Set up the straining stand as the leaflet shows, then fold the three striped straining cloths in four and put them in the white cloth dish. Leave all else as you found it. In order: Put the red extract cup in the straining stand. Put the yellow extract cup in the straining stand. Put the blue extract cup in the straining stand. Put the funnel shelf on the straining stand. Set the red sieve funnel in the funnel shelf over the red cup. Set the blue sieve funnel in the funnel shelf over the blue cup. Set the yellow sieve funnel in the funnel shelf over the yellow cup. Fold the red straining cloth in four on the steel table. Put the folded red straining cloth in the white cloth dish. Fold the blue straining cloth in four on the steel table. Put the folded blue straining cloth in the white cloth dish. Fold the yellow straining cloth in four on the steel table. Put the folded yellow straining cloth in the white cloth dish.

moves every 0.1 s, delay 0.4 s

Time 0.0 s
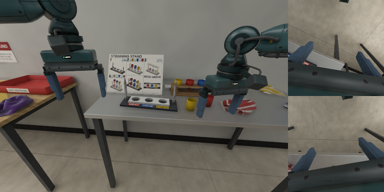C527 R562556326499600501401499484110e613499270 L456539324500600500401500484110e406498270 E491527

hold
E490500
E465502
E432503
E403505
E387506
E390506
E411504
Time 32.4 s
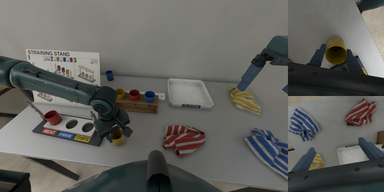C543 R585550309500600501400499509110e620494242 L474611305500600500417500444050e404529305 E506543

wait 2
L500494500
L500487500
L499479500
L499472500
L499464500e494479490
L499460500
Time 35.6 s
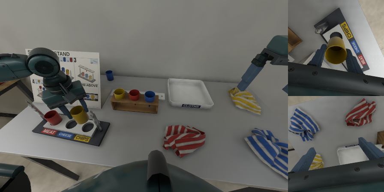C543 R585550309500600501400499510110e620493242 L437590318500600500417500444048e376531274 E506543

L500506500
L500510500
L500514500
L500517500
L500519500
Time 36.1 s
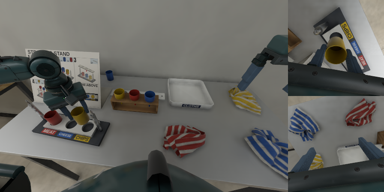C543 R585549309500600501400499509110e620493242 L437591318500600500417500444048e376531274 E506543

L500518500
L500517500
L500514500
L500511500
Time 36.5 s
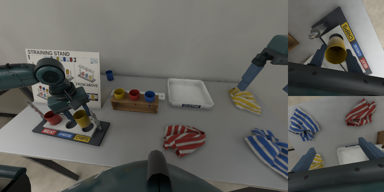C543 R585549309500600501400499509110e620493242 L437597318500600500417500444048e376533274 E506543

L500508501
L500506500
L500503500
L500502500
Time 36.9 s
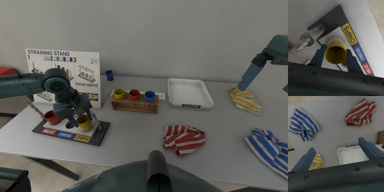C543 R585549309500600501400499509110e620493242 L437605318500600500417500444048e377535275 E506543

hold
hold
L500502500500500500520
hold
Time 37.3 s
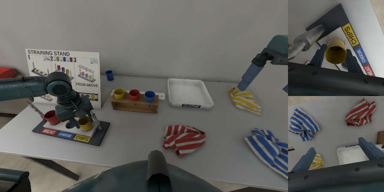C543 R585549309500600501400499509110e620493242 L437607318500600500417500444048e377535276 E506543

hold
hold
hold
hold
hold
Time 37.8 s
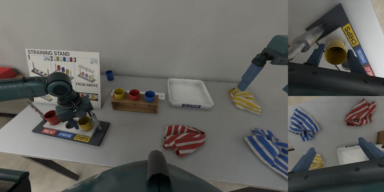C543 R585549309500600501400499509110e620493242 L437607318500600500417500444063e377535276 E506543

hold
L500494500
L500487500
L500479500
L500472500e499489496
L499465500
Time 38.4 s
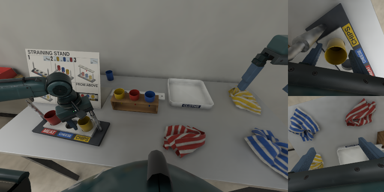C543 R585549309500600501400499509110e620493242 L437607318500600500417500444068e377535276 E506543

L499460500500502500500
L498458501500504500500
L496460502500507500500
L494469503499510502500
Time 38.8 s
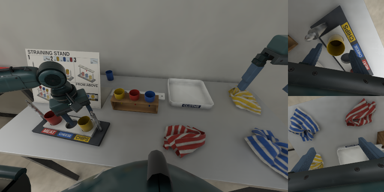C543 R585549309500600501400499509110e620493242 L437597318500600500417500444068e376533274 E506543

L493479504499513504500
L493488505500516504500
L492494505500518505500
L491496505500518505500
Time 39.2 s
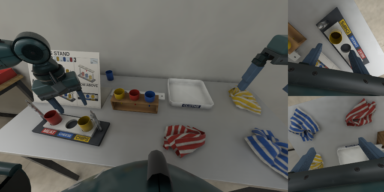C543 R585549309500600501400499509110e620493242 L435578319500600501413500451068e376529273 E506543

L492496505500517505500
L492496505501517506500
L492496505501518506500e501495500
L492495505500518505500
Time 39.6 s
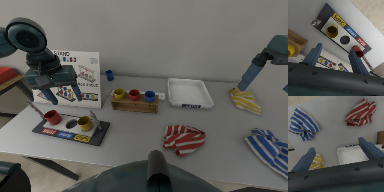C543 R585549309500600501400499509110e620493242 L432574321493600501404494474068e377527274 E506543

L492495505500517505500
L492496505500517505500
L492496505500518505500
L492495506500518505500
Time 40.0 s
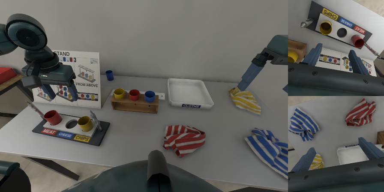C543 R585549309500600501400499509110e620493242 L428572323486599504401486501068e377526274 E506543

L493495506500518505500
L493495505500517506500
L492496505501517506500
L492495506501518505500
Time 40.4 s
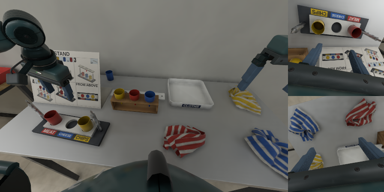C543 R585549309500600501400499509110e620493242 L425570325480598509406478528068e377526274 E506543

L493495505500518505500
L493495505500517505500
L493495506500518505500e498499495
L492497506499517507500e499498497
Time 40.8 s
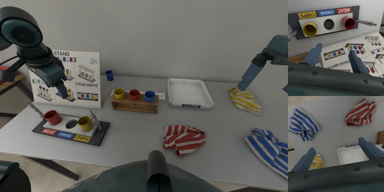C543 R585549309500600501400499509110e620493242 L421567328475596516420471552068e377526273 E506543

L491498505498516508500e500499499
L491499504496515509500
L490499504496515510500
L490500505496515510500
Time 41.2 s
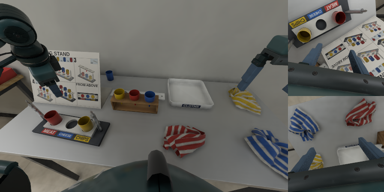C543 R585550309500600501400499509110e620494242 L418566330473594522439466572068e376527271 E506543

L490500505495515510500
L490499505495515510500
L490499505496515510500
L490499505496515510500
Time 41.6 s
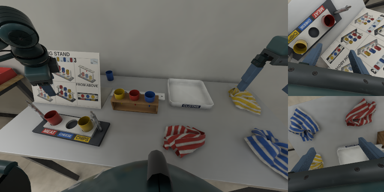C543 R585550309500600501400499509110e620494242 L414565332466591524463463585068e376527271 E506543

L491499505496515510500
L491499505496515510500
L491499505495515510500
L490499505495515510500
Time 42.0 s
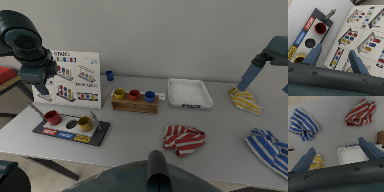C543 R585550309500600501400499509110e620494242 L409565334458587527490466593068e376527271 E506543

L490499505496514510500
L491499505496514510500
L492499505496515510500
L491499505496515509500
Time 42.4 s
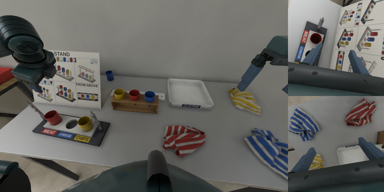C543 R585550309500600501400499509110e620494242 L405564337452582531517473595068e375528271 E506543

L491499505496514509500
L492499505496513509500e498500494
L494500504497511507500
L495499504498509506500
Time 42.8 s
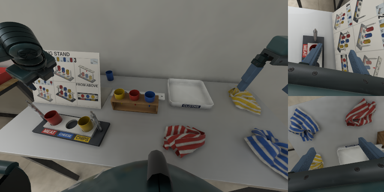C543 R585550309500600501400499509110e620494242 L401564339448577538541484590068e374529269 E506543

L496499503498508505500
L497500502498506504500
L498500501499504503500
L499500501
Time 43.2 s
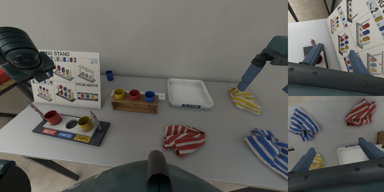C543 R585550309499600501400499509110e620494242 L398564341447572543558495581068e373530266 E506543

hold
hold
L500500500
hold
